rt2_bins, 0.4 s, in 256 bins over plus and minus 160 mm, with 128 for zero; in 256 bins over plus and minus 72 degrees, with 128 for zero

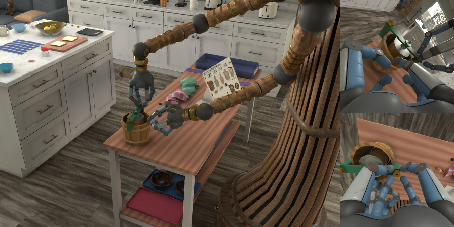R 731 -149 828, 0 -1 -100, -86 -51 0, 31, tips 0 -25 179, 26 0 179, 0 26 179, -25 -1 179. L 682 -45 787, 92 -25 -31, 30 -8 95, 15, tips 0 0 179, 34 0 132, 0 -34 132, -34 0 132. Base. Camera 615 1502 1714, -2 -87 -50, -100 1 2

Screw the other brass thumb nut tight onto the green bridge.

0 128 129 128 128 128 126 229 128 134 128 121 128 128 128 121 128 135 128 128 128 128 128 128 128 128 239 128 128 128 128 128 128 128 128 128 128 128 128 128 128 128
